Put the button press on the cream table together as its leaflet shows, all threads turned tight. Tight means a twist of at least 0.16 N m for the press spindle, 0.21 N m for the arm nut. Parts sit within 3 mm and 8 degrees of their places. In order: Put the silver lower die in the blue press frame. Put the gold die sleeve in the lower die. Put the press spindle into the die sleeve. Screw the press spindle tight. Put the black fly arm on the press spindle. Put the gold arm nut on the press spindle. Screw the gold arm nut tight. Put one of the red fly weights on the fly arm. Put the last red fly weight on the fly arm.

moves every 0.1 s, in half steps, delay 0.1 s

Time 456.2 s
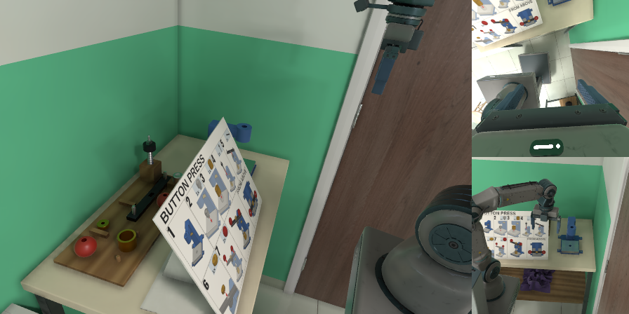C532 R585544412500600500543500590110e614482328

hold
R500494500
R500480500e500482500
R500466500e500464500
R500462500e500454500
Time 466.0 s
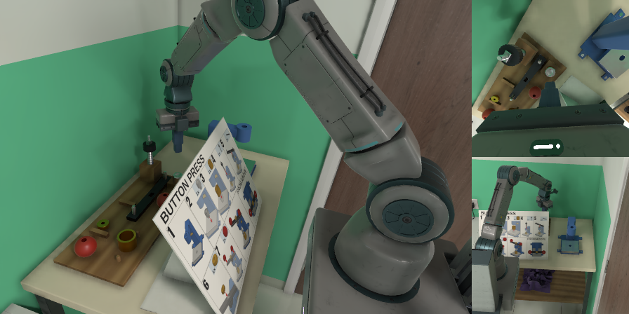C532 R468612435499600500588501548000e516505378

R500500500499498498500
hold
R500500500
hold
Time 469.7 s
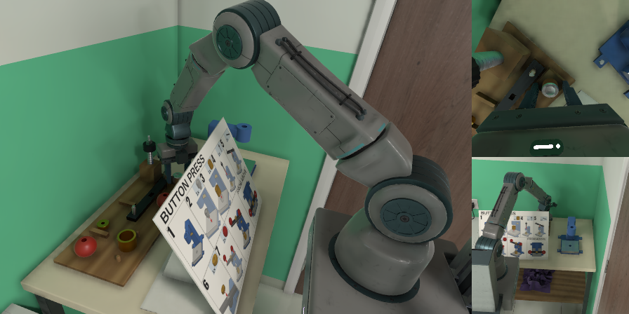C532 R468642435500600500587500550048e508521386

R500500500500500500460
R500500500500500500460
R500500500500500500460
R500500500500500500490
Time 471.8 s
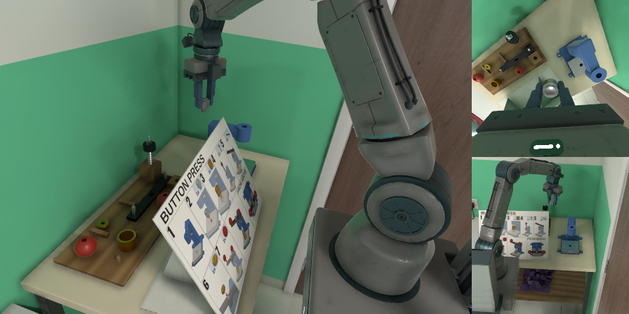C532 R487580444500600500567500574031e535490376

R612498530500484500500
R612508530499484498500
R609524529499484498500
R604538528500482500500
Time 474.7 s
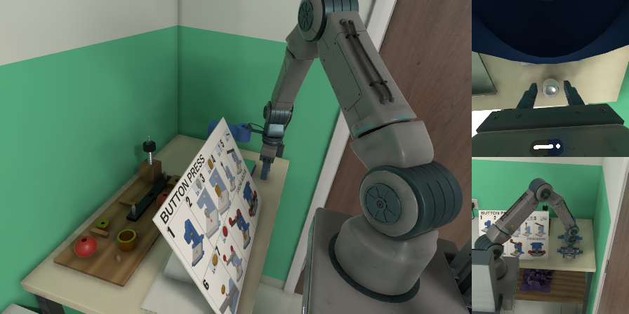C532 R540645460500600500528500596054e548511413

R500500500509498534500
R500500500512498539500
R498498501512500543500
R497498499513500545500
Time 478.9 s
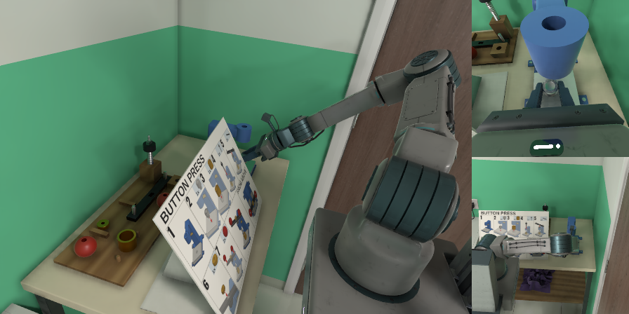C532 R518633466428566521528500596031e620537422

R497500504
R492500511
R488504516
R490508515
R496510509
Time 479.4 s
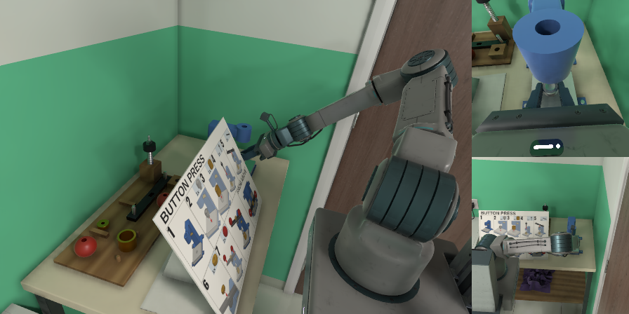C532 R517633468428566521528500596031e618537423

R499510503
R500510500
R500512500
R500514500
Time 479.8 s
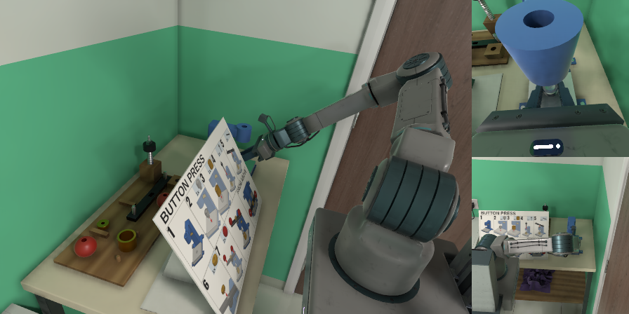C532 R516636469428566521528500596031e617539424

R500514500
R500514500
R500516500
R500512500
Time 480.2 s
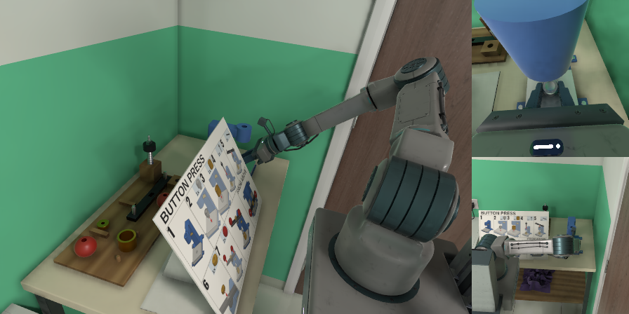C532 R516639469428566521528500596031e618542425

R500506500
hold
hold
R500506500500500500514
hold
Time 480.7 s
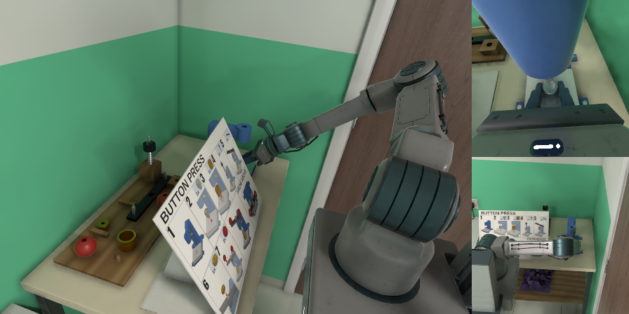C532 R516640469427565521528500596031e618544425

hold
hold
hold
hold
R521498493500500500512
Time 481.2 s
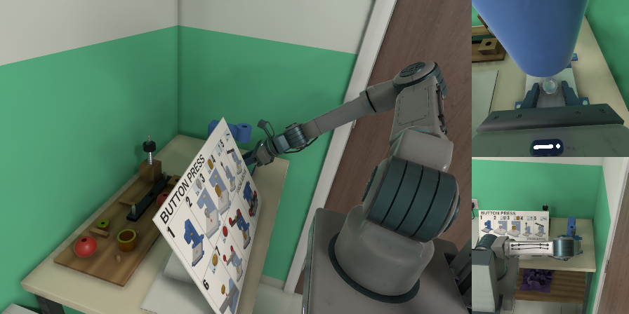C532 R516640469427565521528500596045e618545425

R546494484
R577484474
R591474466499498498500e558454448
R584450459499496494500
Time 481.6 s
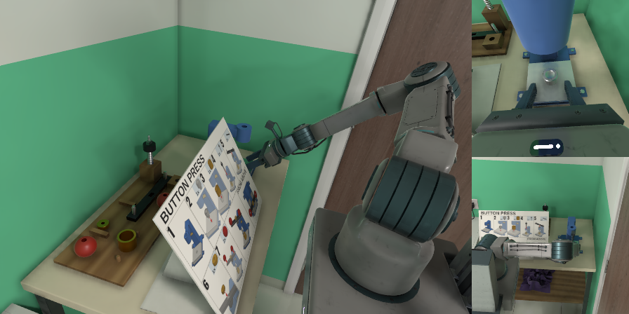C532 R522640467427565521528500596057e625543421

R558426452498492492500
R522408452497490490500
R489400456497488490500
R463396461496488489500
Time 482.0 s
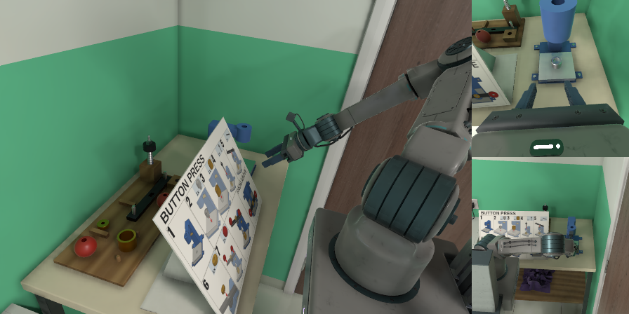C532 R538628458429568518524500597057e629523409

R450400466496488489500
R440402469499488489500
R436406471499490489500
R434410467499490489500
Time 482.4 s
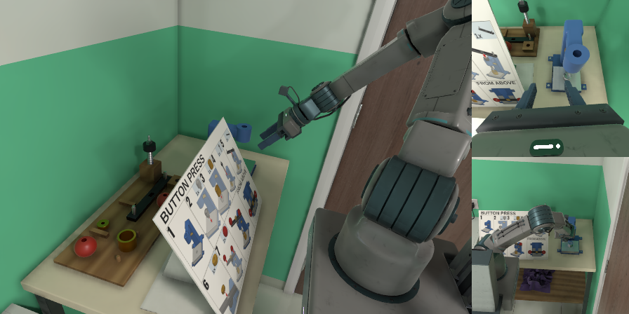C532 R528605450434575510515500599057e612500399

R430414463498488488500
R427420458498486488500
R424426453499484485500
R425434445499484485500
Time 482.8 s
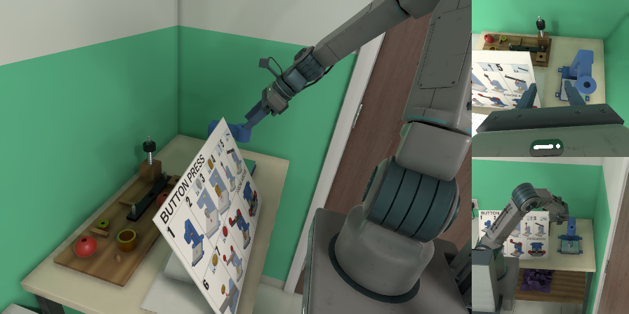C532 R514587442441580504507500600057e593485386

R422442440500484484500
R420454432500482484500
R420464425501482481500
R421478422501482481500
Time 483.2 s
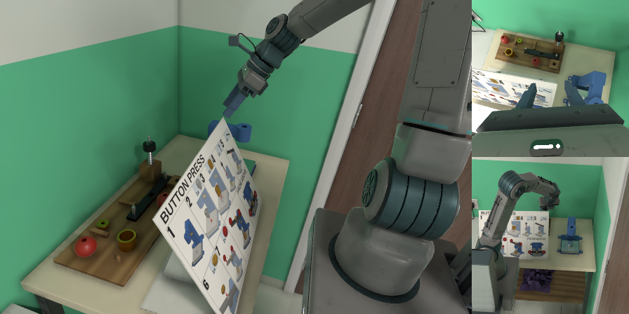C532 R498575429450587498495500600057e579479375

R422488419501480481500
R424504419503480480500
R426520418506480481500
R428538418504480482500
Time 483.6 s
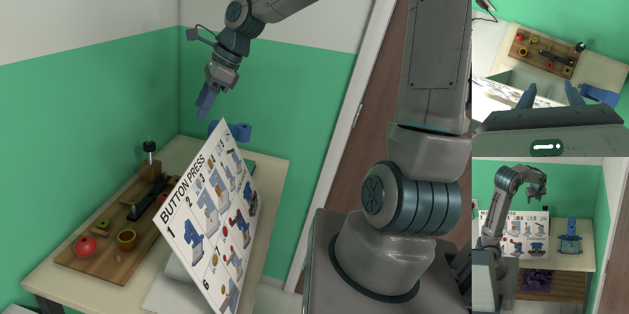C532 R482572413464593493482500598057e569478373

R434552424504482482500
R439566431505484484500
R441574434506484485500
R447582440506484485500
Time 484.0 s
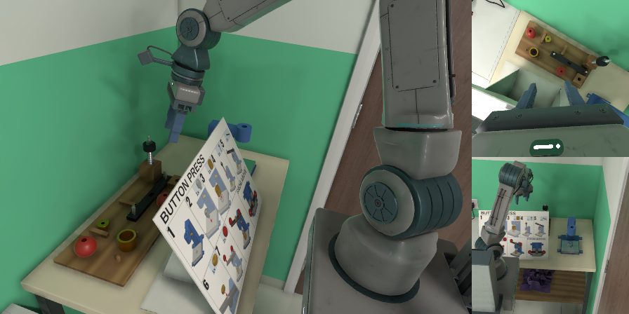C532 R469583396477597492469500595057e556483378

R452590444506484485500
R454594450507486487500
R458596452507486487500
R462598455506486490500
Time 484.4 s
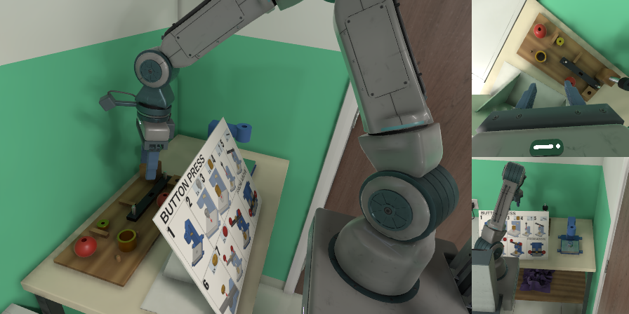C532 R460598386487599494459500591057e537492382

R464602458506488490500
R467598464506490490500
R471590468507490492500
R480568477504492495500
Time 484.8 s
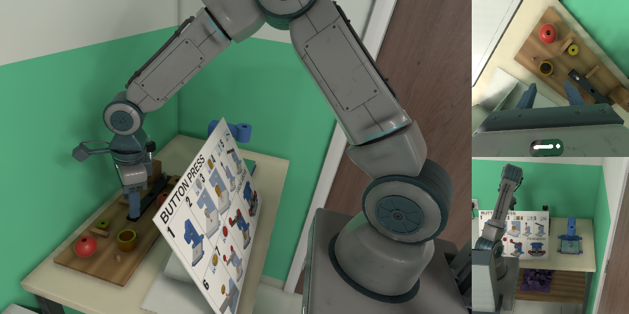C532 R451622375497600498451500587057e519504381

R488544486503494496500
R494520494
hold
hold
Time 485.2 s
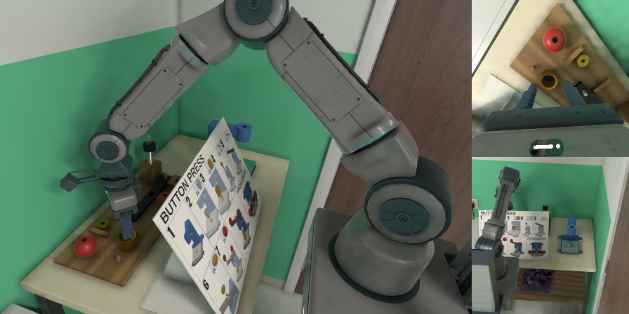C532 R448632372500600500447500585057e510512379

R500498500
hold
hold
R504512498
R505526497
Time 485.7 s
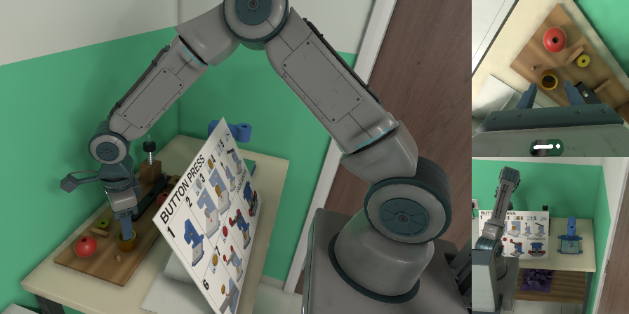C532 R448632372500600500447500585057e511512379

R505540497
R504544498
R504538498
R502526499
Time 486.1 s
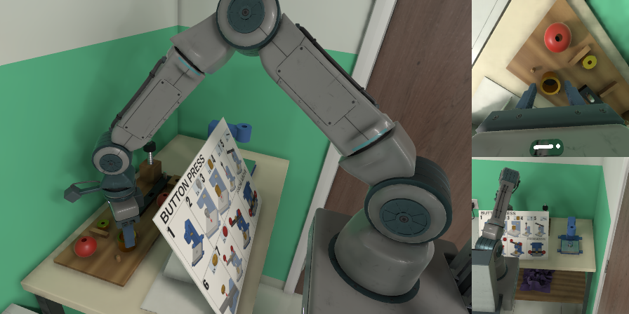C532 R449639371500600500447500585057e508515379

R500512500
hold
hold
hold
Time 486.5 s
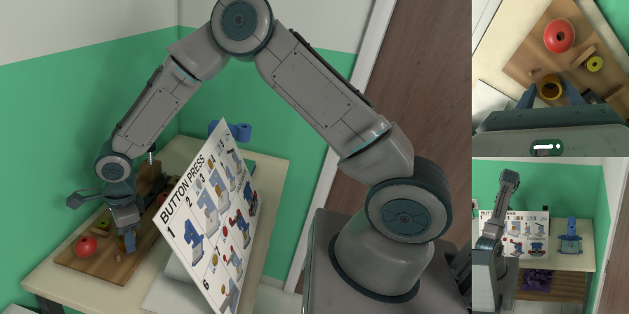C532 R449643371500600500447500585057e506517379

R500500500500500500460
R500500500500500500460
R500500500500500500460
R500500500500500500490
R500496500500500500490
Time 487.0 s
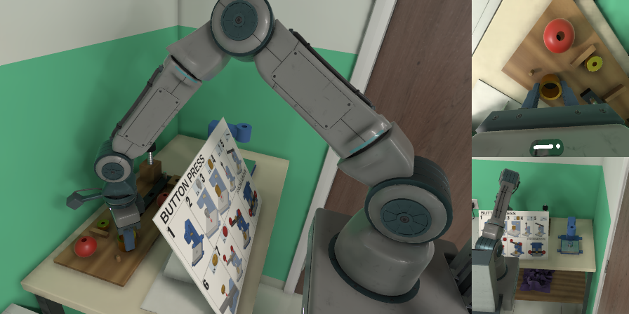C532 R449643371500600500447500585041e506517379

R500478500500500500490
R500454500
R503422501e536454503
R506400503500502500500e548444501
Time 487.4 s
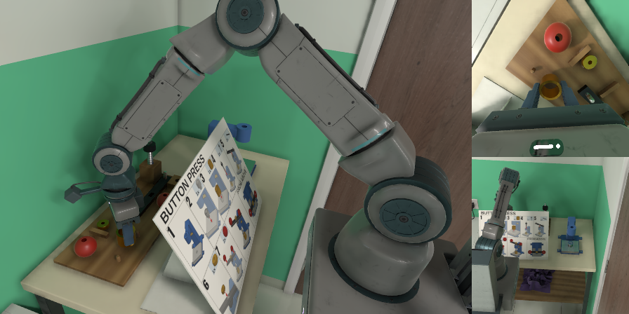C532 R449637371500600500447500585041e508515379

R509386509500504500500e555438497
R513384511500506500500e558440494
R518386515500508500500
R522390520500508500500
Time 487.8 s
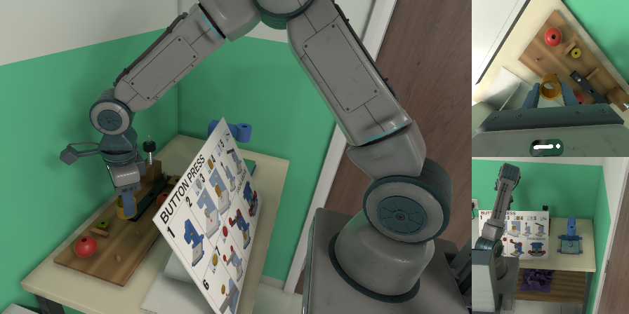C532 R451614373500600500449500586041e519502379

R528392526500510500500
R533394532499512498500
R542400539499514498500
R548408547500516500500
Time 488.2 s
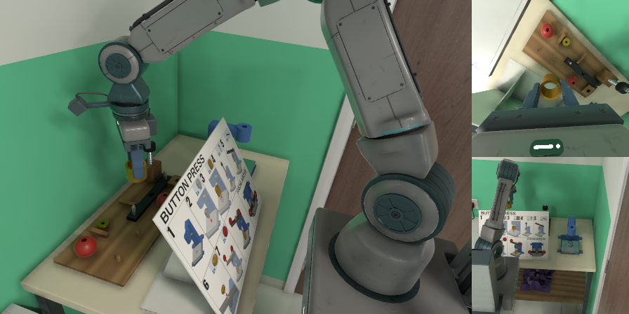C532 R456594378500600500455500589041e532491376

R560422556500518500500
R569436565499518498500
R577452570499518498500
R579464573500516500500
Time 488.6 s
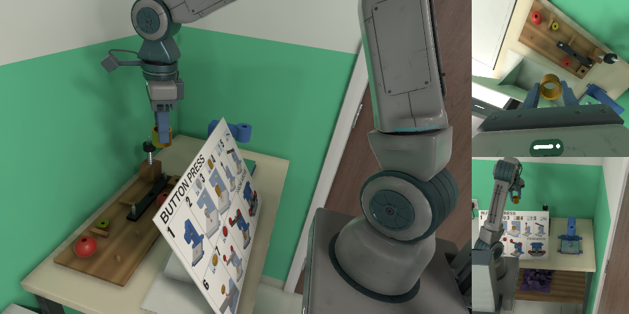C532 R469576391500600500467500595041e547483372

R584476575500516500500
R585484577500516500500
R586492578501516497500
R586496578501514497500
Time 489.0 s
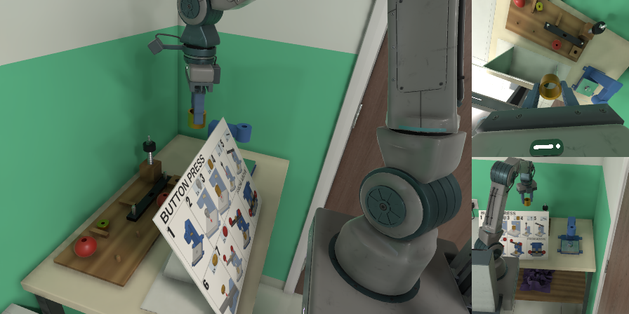C532 R486572407499600500478500598041e557479369

R585500577500514500500
R585504577500514500500
R585512577500514500500e526502518
R583518578500514500500e523506526
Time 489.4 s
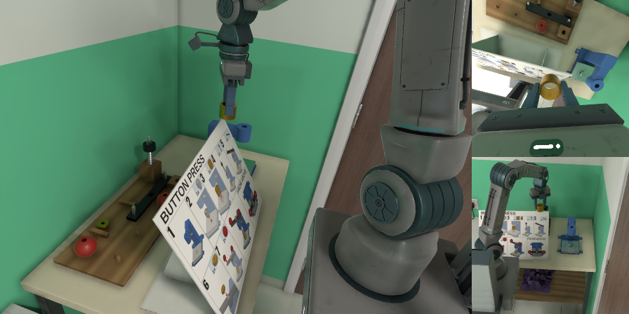C532 R504573423500600500488500599041e563478369

R582526576500514500500e519508531
R580536572502514499500e515510535
R575550566502516499500
R571562564500516500500
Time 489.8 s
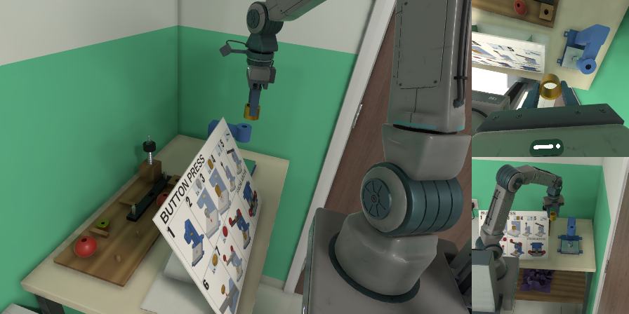C532 R520579438500600500499500600041e567479375

R563574557500516500500
R556582552502516499500
R545592541502516499500
R537600535500516500500
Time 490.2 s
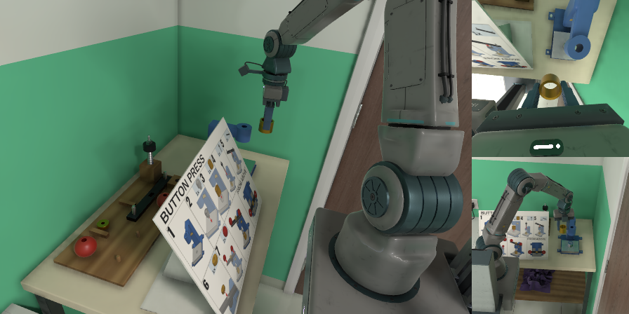C532 R533595450500600500510500599041e569484386

R529606528500516500500
R523608522502514499500
R517610514502514499500
R508610507500512500500
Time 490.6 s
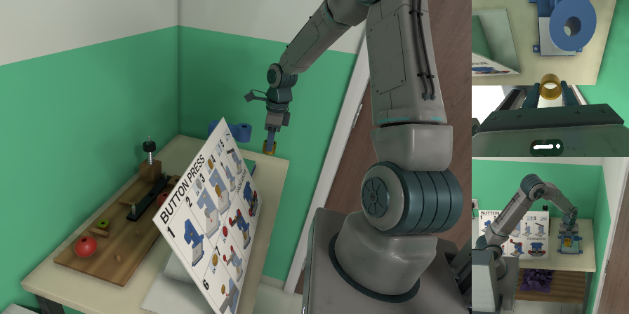C532 R539617456500600500521500598041e568493400

R505604504500510500500
R501594502500508500500
R500576500
R500560500
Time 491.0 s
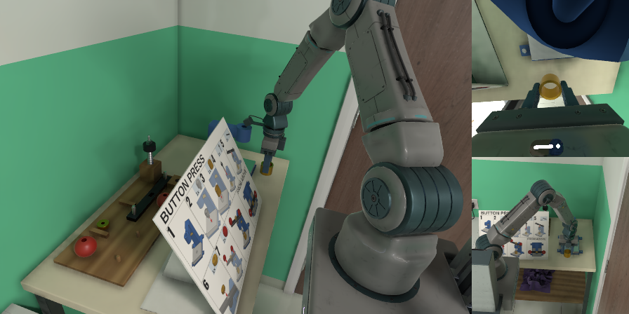C532 R540639456500600499528501596041e563505412

R500540500
R500526500
R500510500
hold
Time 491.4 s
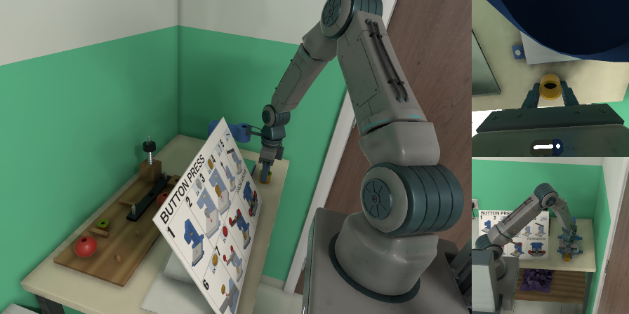C532 R540645457500600500528500596041e561511417

hold
R500510500500500500522
hold
hold
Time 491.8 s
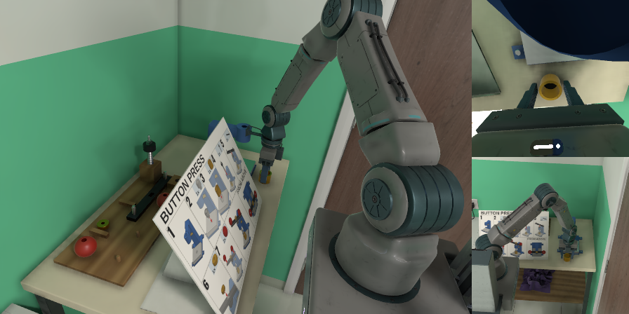C532 R540646457500600499528501596063e561511417

hold
R501498497504500507500
R499500498505500518500
R499500498508500532500
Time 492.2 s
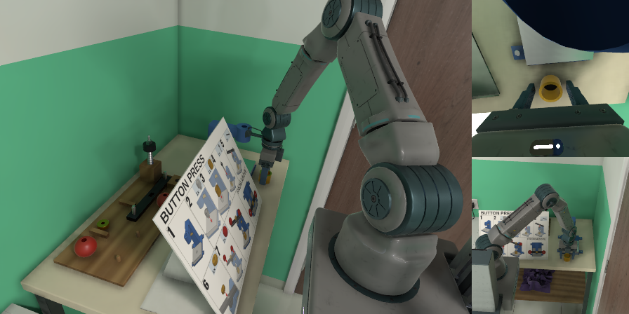C532 R540647456497600501528500596063e562512417

R497500499513500545500
R497500499516500555500
R497498499517500557500
R499494498517498557500
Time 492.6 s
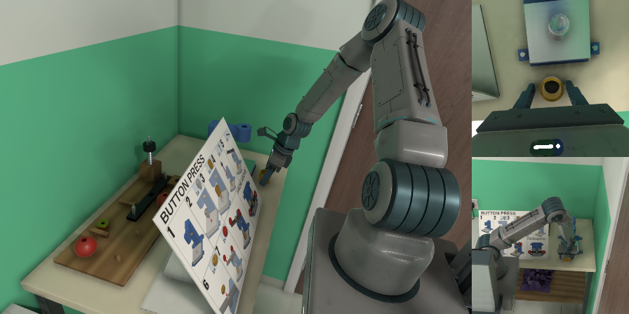C532 R539647456466594510528500596063e586514420

R497492499517498557500
R498490501516500555500
R498492501513500545500
R498492501508500532500
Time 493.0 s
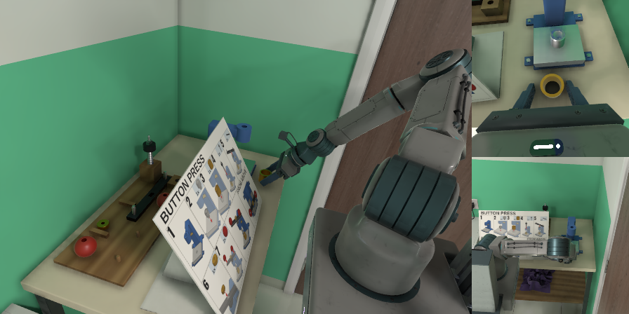C532 R539645456438576518528500596063e627535417

R498496501504500516500
hold
hold
hold
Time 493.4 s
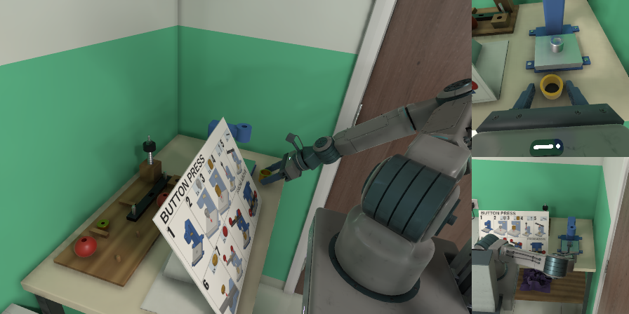C532 R539644457428566521528500596063e640548412

hold
R501496502
R501492506
R501492506
hold
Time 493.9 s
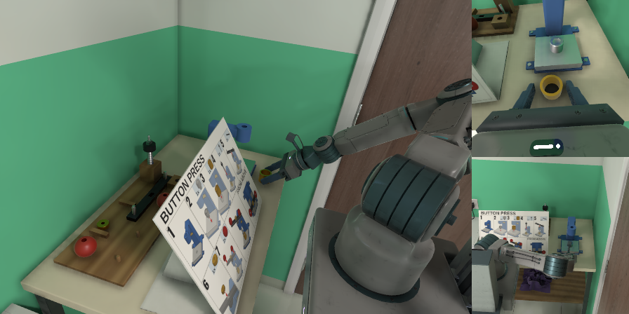C532 R539643457428566521528500596063e640548412

hold
hold
R500500500500500500460
R500500500500500500460
R500500500500500500460
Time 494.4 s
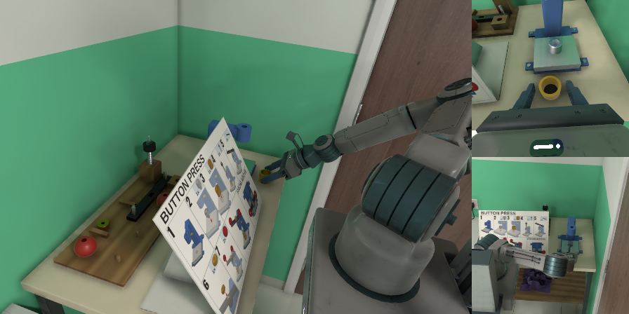C532 R539643458428566521528500596049e640548412

R500500500500500500460
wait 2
R499488498
R497468499
R483444507
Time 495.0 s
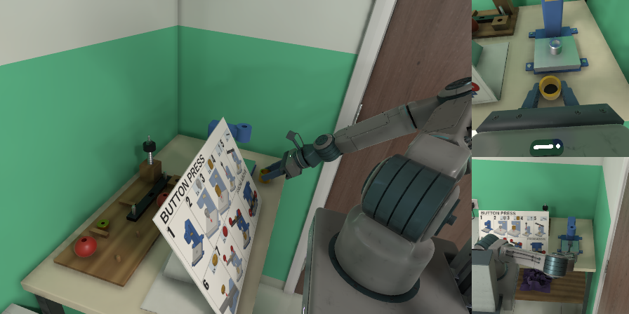C532 R539642458428566521528500596041e640547411

R459426520
R434434534
R418460542
R424486541
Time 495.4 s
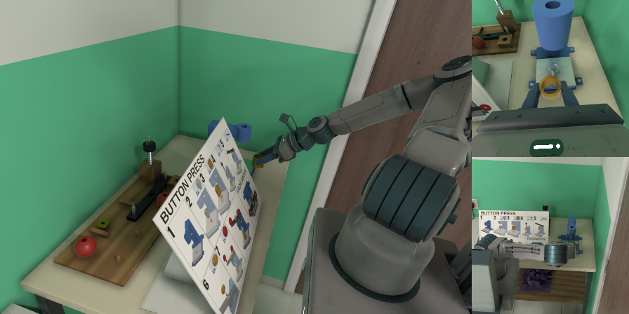C532 R532630461428566521528500596041e634536413

R445500532
R471502518
R489502506
R498500501
